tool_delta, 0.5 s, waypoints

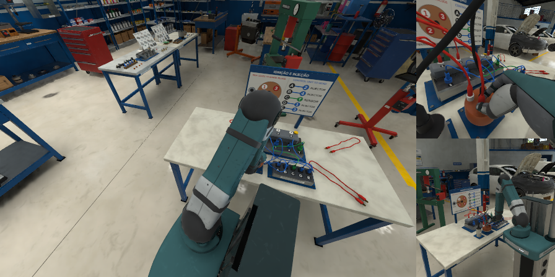R 271 710 531, -9 79 60, 97 -6 22, 2, tips 16 35 124, 16 58 125, 6 45 63. Base. Head -61 46. Camera 1626, 0 72 69, 100 0 0

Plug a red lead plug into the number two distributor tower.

R490498511500500500498t502529486i505469484m500500499 B500500500
